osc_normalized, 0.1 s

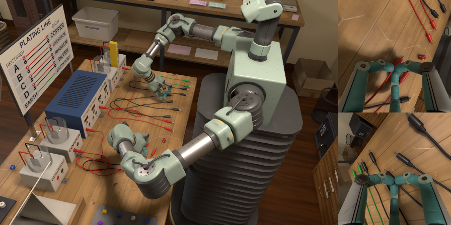R 389 -237 853, -54 -22 -81, 75 31 -58, 5, tips 0 -10 132, 8 4 133, -11 5 133. L 411 147 856, -23 -52 -82, -34 -75 57, 5, tips 0 10 131, 10 -5 132, -10 -4 132. Base. Camera 194 903 1829, 11 -71 -69, -98 -20 6

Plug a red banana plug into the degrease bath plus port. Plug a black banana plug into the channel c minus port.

[0.019, 0.013, 0.041, 0.022, -0.033, 0.103, 1.00, 0.000, 0.009, -0.006, -0.006, -0.002, -0.001, 0.000, 0.000, 0.000, 0.015, 0.054, 0.041, 0.041, -0.040, -0.209, 1.00, 0.000, -0.010, -0.002, -0.008, 0.005, -0.007, 0.009, 0.001, -0.002, 0.000, 0.000, 0.000]
